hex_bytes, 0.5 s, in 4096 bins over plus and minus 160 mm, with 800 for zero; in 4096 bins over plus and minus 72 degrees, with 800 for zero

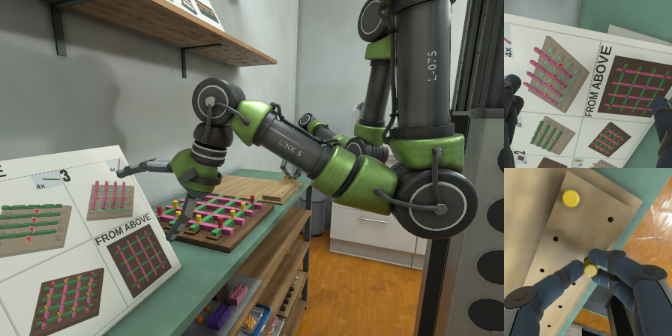R 178 276 1138, 0 100 0, 99 0 15, 4, tips 0 -12 146, 12 9 147, -12 10 147. L -193 170 477, -81 56 17, 55 83 -12, 126, tips 0 75 145, 12 -74 147, -12 -74 147. Base. Camera 336, 0 21 98, 100 0 0

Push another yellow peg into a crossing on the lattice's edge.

5BD3A570C7DA804801FFF80081B7F58007E67F38007EF7FC800800800800800800000800800800800800800800800800800800800
